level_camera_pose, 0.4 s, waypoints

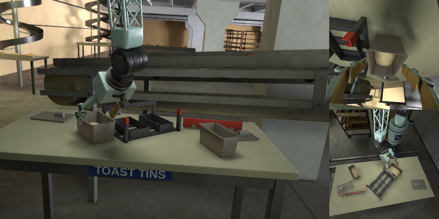R -249 333 1032, -43 73 53, -78 -1 -62, 127. Base. Camera 423, 2 27 96, 100 -6 0
R438583508457573553422499438127 B500500500

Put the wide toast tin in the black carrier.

R436590511458573554422500438127
